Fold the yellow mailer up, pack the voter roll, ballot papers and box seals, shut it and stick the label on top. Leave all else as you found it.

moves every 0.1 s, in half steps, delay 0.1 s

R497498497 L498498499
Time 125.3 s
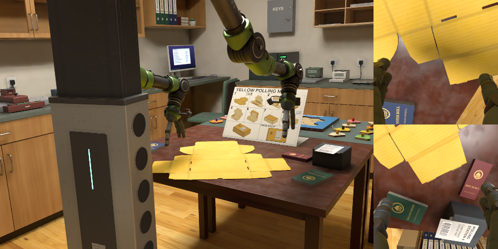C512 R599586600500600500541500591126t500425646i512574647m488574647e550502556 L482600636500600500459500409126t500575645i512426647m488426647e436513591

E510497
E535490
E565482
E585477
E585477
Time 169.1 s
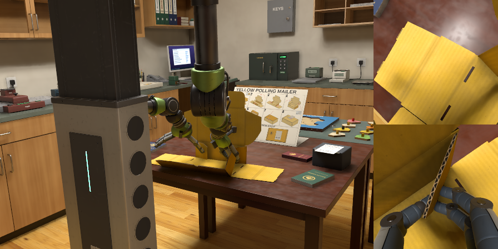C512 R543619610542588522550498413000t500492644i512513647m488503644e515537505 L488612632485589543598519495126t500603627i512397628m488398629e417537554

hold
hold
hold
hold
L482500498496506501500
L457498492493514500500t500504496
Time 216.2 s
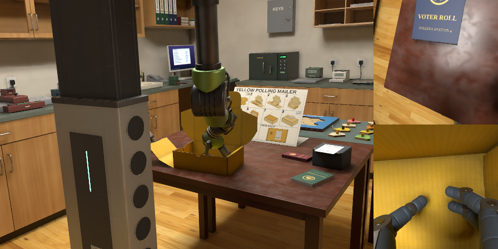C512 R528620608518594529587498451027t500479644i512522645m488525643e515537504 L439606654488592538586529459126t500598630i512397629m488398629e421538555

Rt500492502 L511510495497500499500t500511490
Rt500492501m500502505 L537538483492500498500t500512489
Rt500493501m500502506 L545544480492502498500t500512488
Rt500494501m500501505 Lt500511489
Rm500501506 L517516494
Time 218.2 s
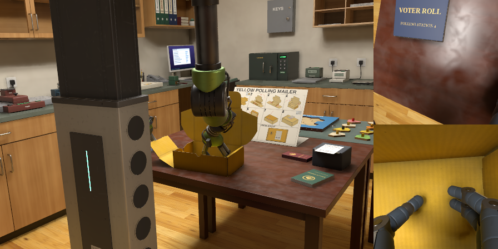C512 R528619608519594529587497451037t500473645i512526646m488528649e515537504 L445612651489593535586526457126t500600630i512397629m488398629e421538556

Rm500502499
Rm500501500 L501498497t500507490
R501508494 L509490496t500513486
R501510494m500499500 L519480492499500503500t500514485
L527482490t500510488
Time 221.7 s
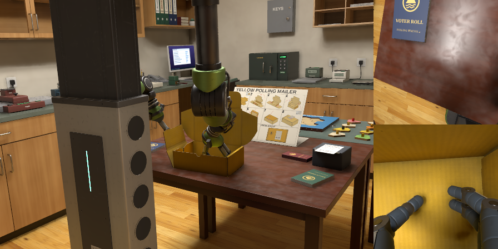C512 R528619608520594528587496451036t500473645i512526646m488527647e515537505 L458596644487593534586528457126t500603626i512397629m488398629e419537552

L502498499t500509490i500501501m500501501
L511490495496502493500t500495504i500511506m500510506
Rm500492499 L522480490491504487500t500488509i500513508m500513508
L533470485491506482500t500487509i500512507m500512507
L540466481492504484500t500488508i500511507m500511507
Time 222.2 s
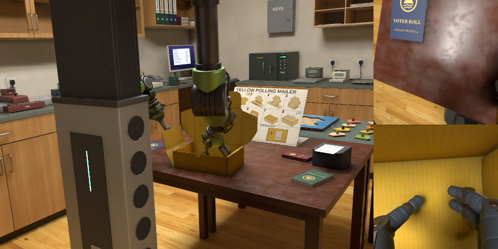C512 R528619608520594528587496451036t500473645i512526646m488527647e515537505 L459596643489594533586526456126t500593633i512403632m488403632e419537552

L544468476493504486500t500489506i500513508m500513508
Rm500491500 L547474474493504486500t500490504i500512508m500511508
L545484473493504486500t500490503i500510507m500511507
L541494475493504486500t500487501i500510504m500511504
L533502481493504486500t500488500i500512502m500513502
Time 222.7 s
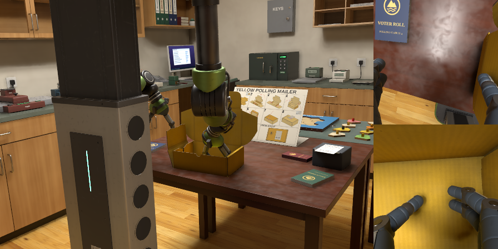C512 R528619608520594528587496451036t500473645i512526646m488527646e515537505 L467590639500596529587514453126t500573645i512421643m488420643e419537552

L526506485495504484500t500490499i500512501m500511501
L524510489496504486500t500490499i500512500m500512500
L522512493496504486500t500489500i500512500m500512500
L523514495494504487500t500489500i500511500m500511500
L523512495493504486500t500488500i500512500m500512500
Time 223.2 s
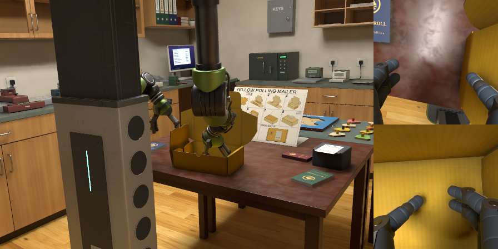C512 R528619608520594528587496451036t500473645i512526646m488527647e515537505 L474591636511596524586503450096t500553646i512440647m488441647e419537552

Rm500490499 L523514495493504486500t500490500i500512500m500512500
L521512496494504487500t500495500i500512500m500512500
L521514496494504487500t500499500i500501500m500501500
L519514497496504486500t500494499i500503500m500503500
L519516497496504486500t500489499i500506500m500506500
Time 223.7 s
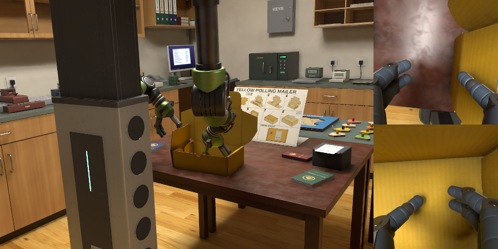C512 R528619608520594528587496451036t500473645i512526646m488527647e515537505 L478593635520596520585494448068t500541646i512456647m488456647e419537554

L519516497496504486500t500485497i500511499m500511499
L519518497494504487500t500490498i500511499m500511499
L518520498494504487500t500510501i500501500m500501500
L516520499495504484500t500516502
L516520499496506483500t500517502m500496501
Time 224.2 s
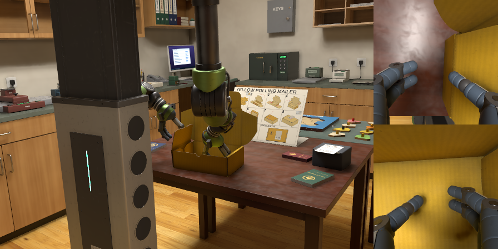C512 R528619608520594528587496451036t500473645i512526646m488526646e515537505 L483597634530594515582483445047t500529644i512465646m488465646e420538556

L514520500496506483500t500511500
L516518502496506483500t500508500i500499500
L517518501496506483500m500499500
L518518502496506483500t500507501
L517518501496506483500
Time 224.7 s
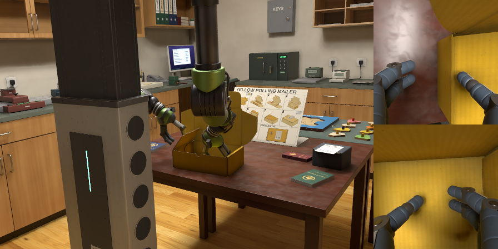C512 R528619608520594528587496451036t500473645i512526646m488527647e515537505 L486600634541590511577472443062t500541645i512462647m488462647e421538559

L517518501496504483500
Rm500490499 L517516501496504483500
Rm500490499 L516514499496506483500t500503500
L514512500496506483500
L514512500496506483500t500500501
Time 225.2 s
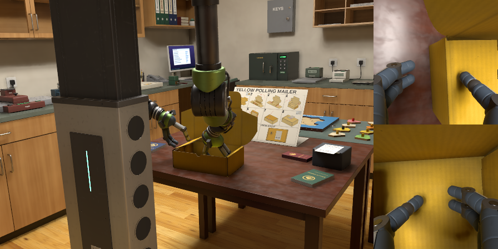C512 R528619608520594528587496451036t500473645i512526646m488526646e515537505 L489603634552585506571461441067t500545646i512462647m488461647e423537563

L518510498499506484500t500499500
L521506496499506484500t500498500
L523504495500506488500t500497500
L523502495501504490500
L523500492503502493500t500498500
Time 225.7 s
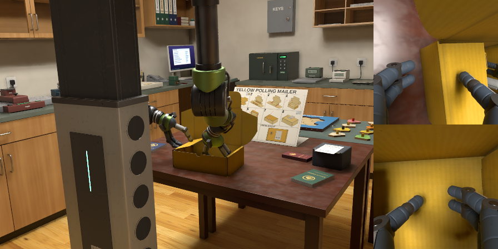C512 R528619608520594528587496451036t500473645i512526646m488526646e515537505 L493604634562578502563452439065t500543646i512462647m488461647e424537567

Rm500491500 L524500489503502493500t500498500
L526500488504502495500
L526500488504502495500t500498500
L521498491
hold
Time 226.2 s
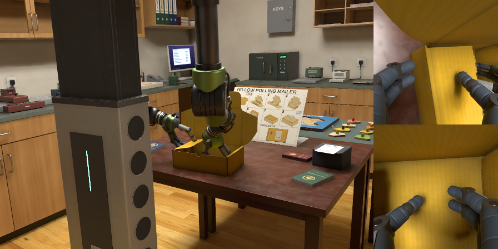C512 R528619608520594528587496451036t500473645i512526646m488526647e515537505 L497603633566575503560450437062t500540646i512462647m488461647e424537567

hold
hold
hold
L503512491511488521500t500495500i500504500m500504500
L505522482523478542500t500488500i500512500m500512500
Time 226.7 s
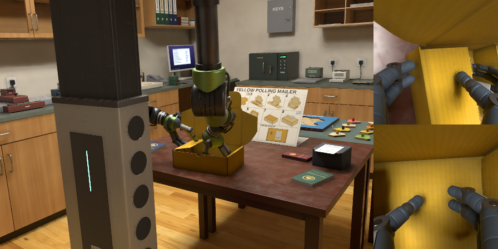C512 R528619608520594528587496451036t500473645i512526646m488526647e515537505 L499603632566575503559450437061t500539646i512462647m488461647e424537567

L506530480533470555500i500512500m500512500
Rm500492499 L502534482536468555500t500488500i500512500m500512500
L498536487534470549500t500496499i500503499m500504499
L498540489531472547500t500497499i500503499m500504499
L497542492526476540500t500499499i500503499
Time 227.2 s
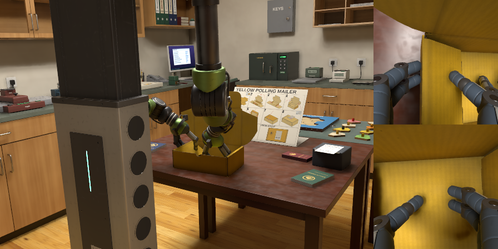C512 R528619608520594528587496451036t500473645i512526646m488526646e515537505 L499610630534589530582487444040t500528646i512471647m488472647e420538555

Rm500492500 L497542495524480532500t500495499i500506499m500506499
L494538499519484526500
Rm500493500 L493534500515488519500
L492524503t500496499i500504499m500504499
L492514503t500495499i500504499m500504499
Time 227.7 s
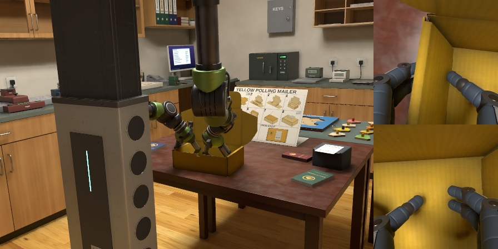C512 R528619608520594528587496451036t500473645i512526646m488526646e515537505 L498617629511588545588512455031t500524644i512476646m488476646e418537555

L492506505502500499500t500494499i500504500m500504499
L492500505498502494500m500504500
Rm500494500 L490498507496506491500t500493499i500504500m500504500
L490498507494508487500t500492498i500505499m500505499
Rm500496501 L490498507494508487500t500490498i500506499m500506499
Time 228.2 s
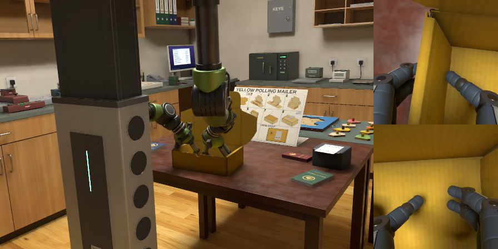C512 R528619608519594529587497451035t500473645i512526646m488524646e515537505 L497618630513588546588511454026t500523644i512479646m488480646e418537554

Rm500497501 L493496507495506489500t500489497
R497510495m500498501 L494496506497504492500t500488497i500506499m500506499
Rm500499501 Lt500487495i500507498m500507498
Rm500500501 Lt500486495i500508498m500508498
Rm500502502 Lt500485495
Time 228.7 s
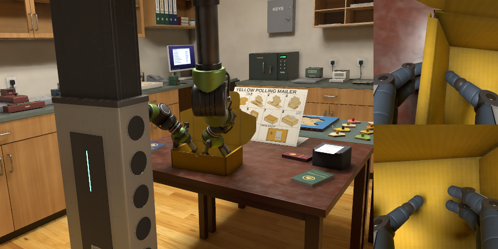C512 R528619608519594529587497451034t500473645i512526646m488522646e515537505 L495618631520588542587504451023t500521645i512482645m488482645e418537554

Lt500484494i500509497m500509497
Rm500503502 Lt500483494
Rm500504502 Li500510497m500510497
Rm500505502 Lt500482493i500511497
Rm500506503 L500496500502500496500t500481492i500511496m500511496
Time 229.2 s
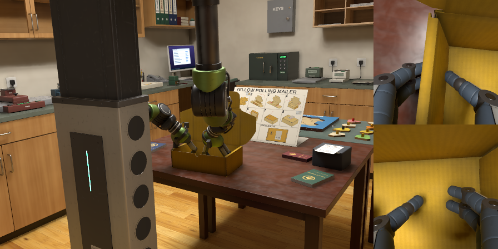C512 R528619608519594529587497451034t500473645i512526646m488522646e515537505 L495618631520588542587504451021t500520644i512482645m488483645e418537554

Rm500506503 L500496500507502493500t500481492i500512496m500512496
Rm500507503 L501496497512502490500i500513496m500513496
Rm500507503 L501496497514502488500t500487495i500512496m500512496
Rm500507503 L501496497517500489500i500512496
Rm500508503 L499498496517500489500t500487495i500514495m500513496
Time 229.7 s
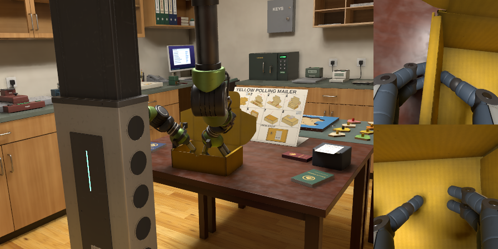C512 R528619609519594529587497451035t500473645i512526646m488524646e515537505 L495618631524585547587503450012t500514643i512485645m488485645e416537552

L501500494517500489500t500484493i500515494m500515495
Rm500508503 L501500494517502489500t500483492i500516493
Rm500509503 L501500494513502491500t500482491i500518492m500517494
Lt500484492i500518492m500517494
L502498496505500497500i500518492m500517494
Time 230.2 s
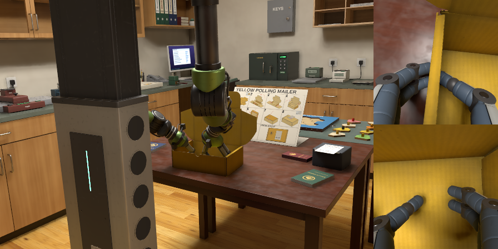C512 R528619608519594529587497451036t500473645i512526646m488526646e515537505 L495618631530578555587502450004t500509641i512488645m488488644e414537549

Rm500508503
hold
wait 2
L501500497503500498500t500490496i500513494m500511496
L499500498508500495500t500493498i500510496m500509498
L499502498512502492500t500495499i500509496m500507498
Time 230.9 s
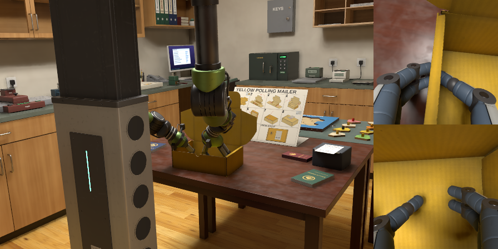C512 R528619608519594529587497451036t500473645i512526646m488526646e515537505 L495618631530577557587502451004t500509642i512488645m488488644e413537548

L501502497515502490500t500496499i500508496m500506498
Rm500509503 L501504497515500490500t500497499i500507497m500505499
L501504497517500489500t500498499i500506497m500504499
L499504496518500491500
L499506496518502491500t500498500m500504499
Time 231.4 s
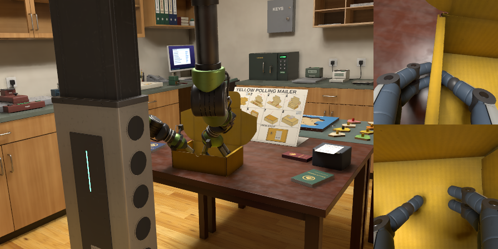C512 R528619608519594529587497451036t500473645i512526646m488526646e515537505 L495618631534571562587502451006t500511643i512488645m488488645e412536547

L498508494518502491500i500506498m500505499
hold
L497508492513502491500t500495498i500504499
Rm500510503 L498512489508500490500
hold
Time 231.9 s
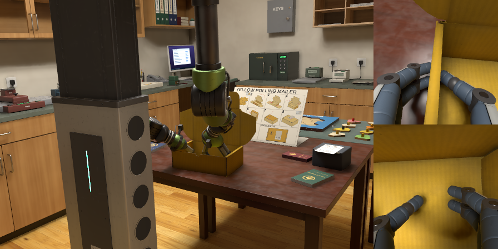C512 R528619608519594529587497451035t500473645i512526646m488525646e515537505 L495617632535565567587505450006t500512644i512488645m488489645e412536547

hold
Rm500511503
hold
R501506494t500496500i500504500m500515503 Lt500497499i500504499m500503499
R499486496t500493500i500507500m500520502 L494514494493500497500t500499500i500501500m500501500
R495458496m500521502 L494512499482502505500t500501500i500499500m500499500
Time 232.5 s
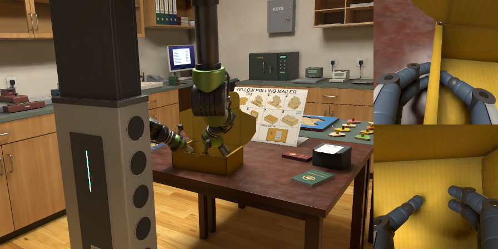C512 R528619608519594529587497451039t500471645i512528646m488526647e515537505 L495617632536565567587504450006t500511644i512488646m488488646e412536547

R488422500m500518501 L494508502471502510500t500502500i500498500m500498500
R478394503m500501499 L498496504471502514500t500503500i500496500m500496500
R478380495m500491498 L499478506470502517500t500504500i500495500m500496500
R484382482m500488498 L498458504470500520500t500514501i500487501m500487501
R507398460 L497436502473500517500t500522501i500480501m500479501
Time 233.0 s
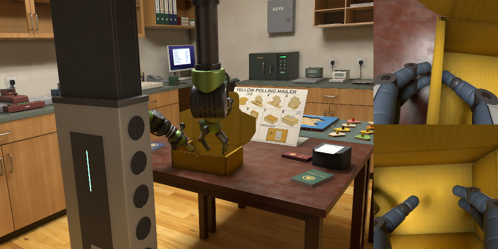C512 R525603608518594529587498451053t500466645i512533646m488539647e514538500 L495617632530580553586502449015t500516644i512484646m488484646e414537549

R530416440 L497420499478498514500t500527501i500474500m500473500
R560426420501502502500 L493412490482500509500t500529501i500471500m500471500
R580424407503504501500 L489410479484502505500t500529500i500471500m500471500
R594420398504506499500 L470418469486502504500t500528500i500471500m500473500
R599418395506506498500 L448432472487502506500t500522500i500477500m500479500
